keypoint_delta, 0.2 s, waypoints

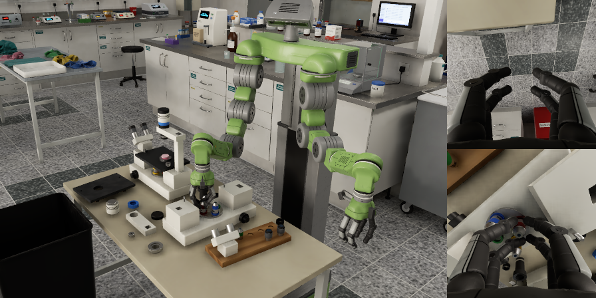R -70 868 1486, -1 100 0, -100 -1 -8, 8, tips 19 -13 146, 18 11 146, -18 15 147, -18 0 140. L 437 798 1155, 0 100 0, 85 0 53, 35, tips 18 25 147, 18 -25 147, -18 -25 147, -18 25 147. Base. Camera 976, 1 39 92, 100 -2 0

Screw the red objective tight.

R503499496513501500490501498t500496500i500507501m500506500r500475508 L500501498501500502501500502t500500500i500500500m500500500r500500500 B500500500
